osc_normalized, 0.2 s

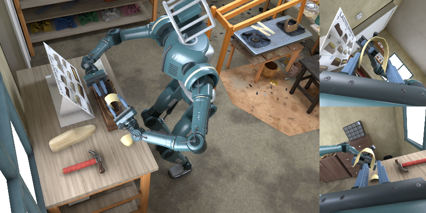R 513 42 241, -9 99 -13, 99 8 -11, 22. L 471 102 219, 30 -87 39, -78 1 62, 62. Base. Camera 763 1140 1476, -30 -57 -77, -91 40 7

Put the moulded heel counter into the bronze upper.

[0.000, 0.000, 0.000, 0.000, 0.000, 0.000, 0.60, -0.002, -0.023, 0.017, -0.036, -0.012, -0.018, -0.07, 0.000, 0.000, 0.000]
